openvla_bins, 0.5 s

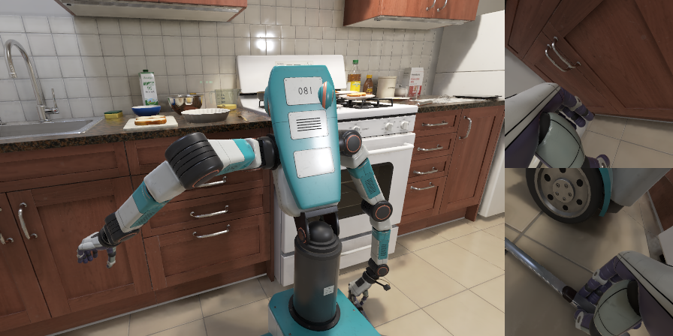R 520 667 1278, 13 93 35, -98 17 -7, 15, tips 15 32 122, 23 62 123, 6 62 123, -8 30 73, -17 31 64. L -479 291 824, -19 90 40, 91 32 -27, 50, tips 15 -15 122, 21 -80 123, 4 -80 122, -12 -81 119, -28 -82 106. Camera 1075, -3 -95 -32

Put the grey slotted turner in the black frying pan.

128 118 124 128 128 128 2 128 128 128 128 128 128 128 128 128 128 127 123 128 128 125 129 128 127 128 128 128 139 128 128 128 128 128 128 128 128 128 128 128 128 128 128 128
